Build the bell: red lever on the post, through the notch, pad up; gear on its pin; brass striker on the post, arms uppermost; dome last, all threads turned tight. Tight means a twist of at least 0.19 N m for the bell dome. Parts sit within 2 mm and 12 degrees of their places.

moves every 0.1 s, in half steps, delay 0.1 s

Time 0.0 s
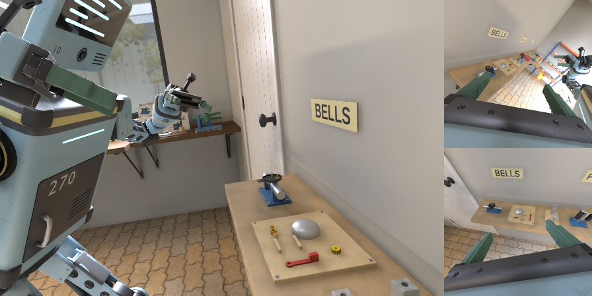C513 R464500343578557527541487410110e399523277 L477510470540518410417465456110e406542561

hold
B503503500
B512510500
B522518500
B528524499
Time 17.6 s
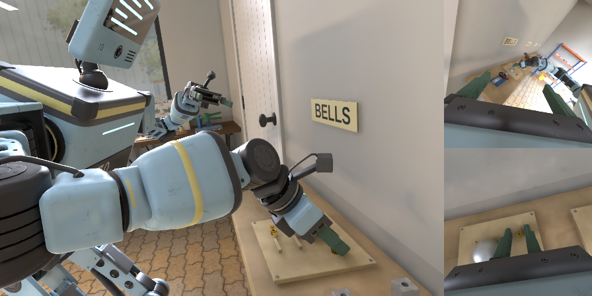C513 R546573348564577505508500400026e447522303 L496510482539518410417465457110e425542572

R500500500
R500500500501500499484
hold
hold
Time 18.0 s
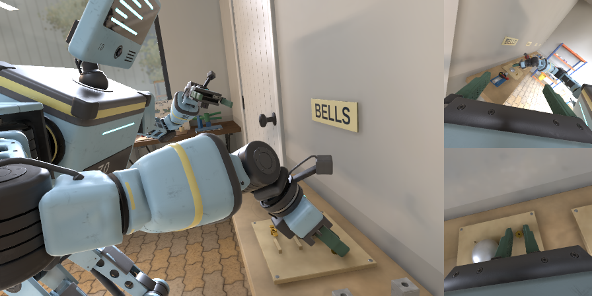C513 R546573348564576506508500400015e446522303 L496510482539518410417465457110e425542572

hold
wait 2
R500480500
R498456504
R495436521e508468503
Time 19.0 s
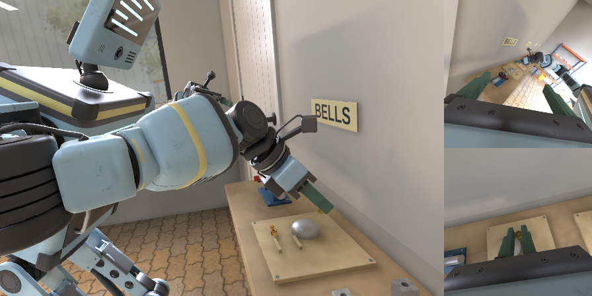C513 R543557364564577505508500400015e452515308 L496510482539518410417465457110e425542573

R482494608e550496552
R482494608e551494559
R480496607e548496559
R482492605e547492568
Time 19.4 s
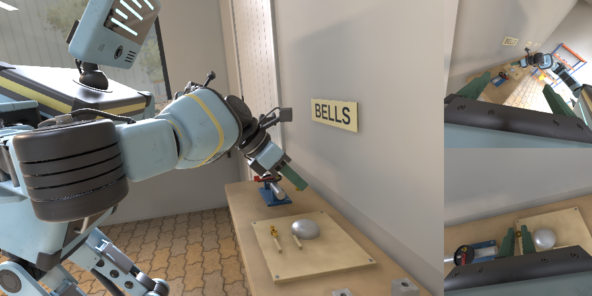C513 R539556391564577505508500400015e463514320 L496510482539518410417465457110e425542573

R482496605e546492575
R484490598
R483496591
R486498574
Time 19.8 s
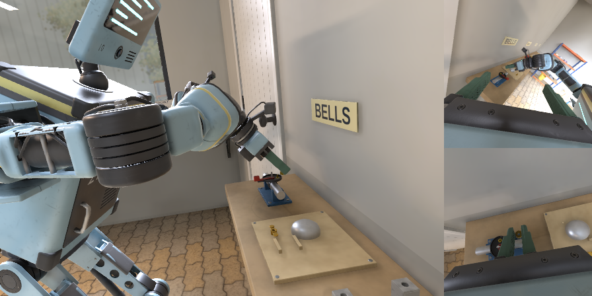C513 R536554410564577505508500400015e472512336 L496510482539518410417465457110e425542572

R492504553
R494510535
R497516521
R500512508
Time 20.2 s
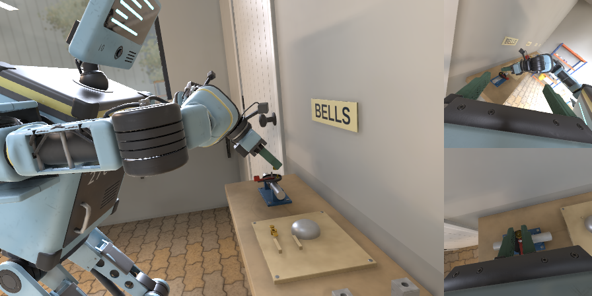C513 R535557419564577505508500400015e475514343 L496510482539518410417465457110e425542572

hold
hold
R501504499
R503508497
R503510497500502500500
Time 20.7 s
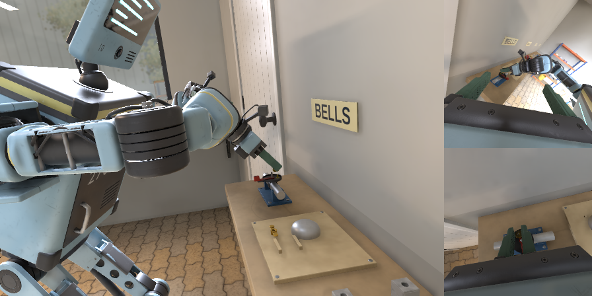C513 R535557419564577505508500400015e475515343 L496510482539518410417465457110e425542572

R501508499
R501508501
R500508500
R500508500
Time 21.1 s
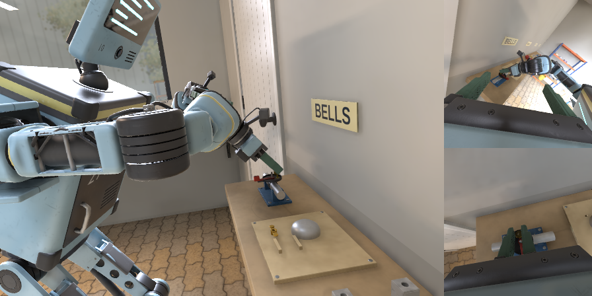C513 R536559419564577505507500400015e476516344 L496510482539518410417465457110e425542572

R500508500
hold
hold
hold
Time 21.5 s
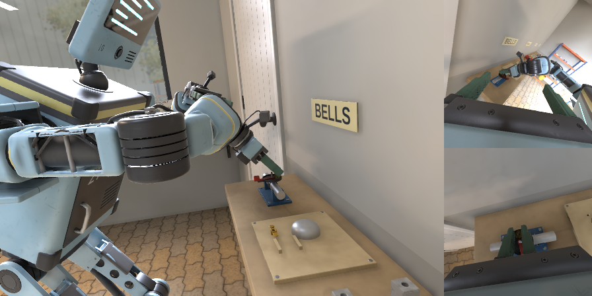C513 R536561419564577505507500400015e476516344 L496510482539518410417465457110e425542572

hold
hold
R499500501500500500510
R499500501500500500506
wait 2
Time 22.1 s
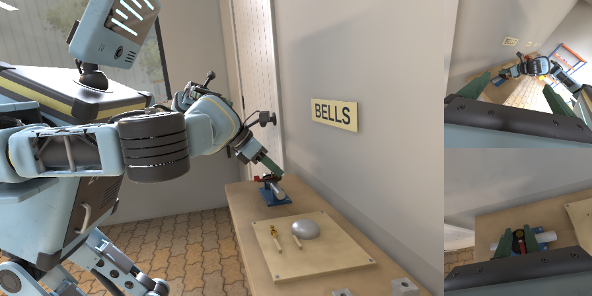C513 R535561419564577505507500400021e476516344 L496510482539518410417465457110e425542572

hold
hold
R501482499
R499464493500500500534
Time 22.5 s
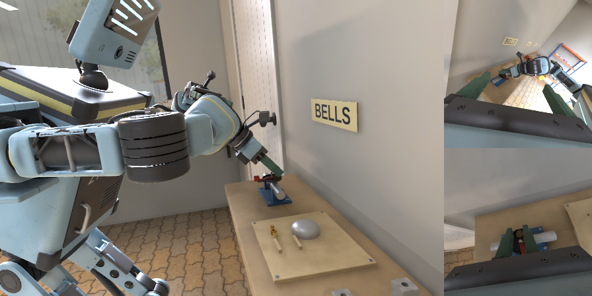C513 R535560419564577505507500400021e476516344 L496510482539518410417465457110e425542572

R492466473500498500500e490474471
R486480445499498501500
R482494420498496504500
R477502405500496506500
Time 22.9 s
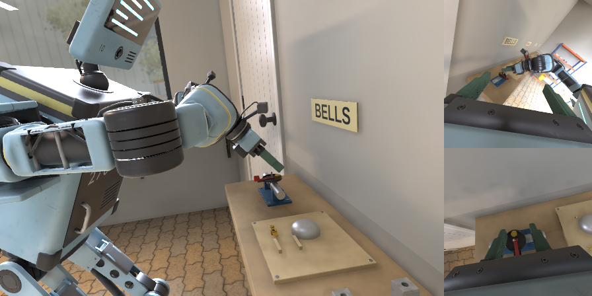C513 R533554411564577505509500400055e471512333 L496510482539518410417465457110e425542573

R473508398501496504500
R474510400500496503500e438500408
R473510401498496504500
R475508404498496504500
